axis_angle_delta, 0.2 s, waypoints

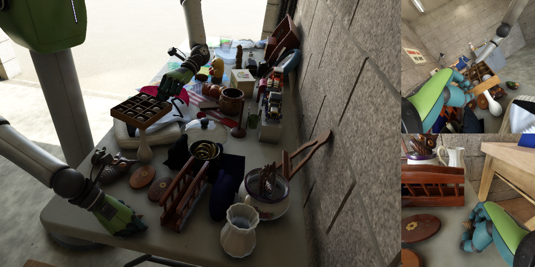R 697 -240 -2, 9 54 -84, 99 -17 0, 22, tips 16 21 106, 17 73 107, 6 43 75, -10 40 66, -21 39 60. L 545 48 206, -7 -56 -83, -16 83 -54, 0, tips 15 -40 124, 25 -55 126, 7 -55 125, -10 -43 55, -22 -42 51. Camera 1095 -555 671, -44 68 -59, 82 57 4

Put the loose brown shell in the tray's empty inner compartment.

right position: 0.0 0.0 0.0; gripper: 1.5; thumb: 0.1 0.6 0.0; index: 0.1 -0.7 0.0; middle: 0.0 0.0 -0.1; ring: -0.1 0.1 0.0; little: 0.0 0.0 0.0
left position: 0.0 0.0 0.1; rotation: -0.99 0.13 -0.02 0.3; thumb: 0.3 -1.6 -0.6; index: -0.3 1.1 -0.5; middle: -0.1 0.9 -0.5; ring: 0.0 0.0 0.0; little: 0.0 0.0 0.0
